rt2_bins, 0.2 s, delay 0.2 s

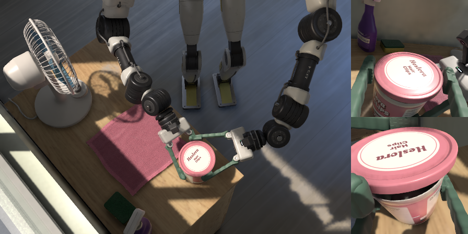R 754 -143 43, 76 46 -46, 52 -86 0, 98. L 756 -135 124, 18 -97 -19, -97 -20 14, 117. Camera 1212 -197 1379, -43 0 -90, 7 100 -3

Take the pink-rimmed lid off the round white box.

0 128 128 128 128 128 128 0 130 146 131 130 117 128 33
